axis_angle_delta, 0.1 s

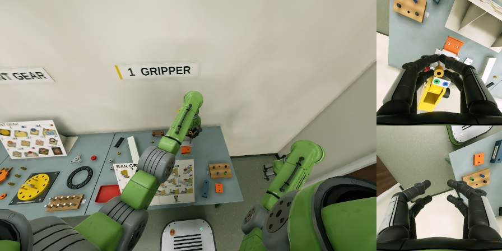R 300 -457 1020, 0 0 -100, 35 94 0, 32, tips 18 -24 147, 18 24 147, -18 24 147, -18 -24 146. L 563 -68 1077, -1 0 -100, -34 94 0, 0, tips 18 6 146, 18 -7 146, -18 -17 146, -18 16 146. Base. Camera 111 -9 1681, 65 -6 -76, -9 -100 0

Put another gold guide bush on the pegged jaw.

right position: 0.0 0.0 0.0; rotation: -0.98 0.18 0.02 0.1; gripper: 3.2; thumb: 0.0 0.0 0.0; index: 0.0 0.0 0.0; middle: 0.0 0.0 0.0; ring: 0.0 0.0 0.0
left position: -0.1 0.0 -0.9; rotation: -0.39 -0.74 0.55 0.1; thumb: 0.0 -0.2 -0.1; index: 0.0 0.4 -0.2; middle: 0.0 0.5 -0.2; ring: 0.0 -0.5 -0.2
base: 0.0 0.0 0.0
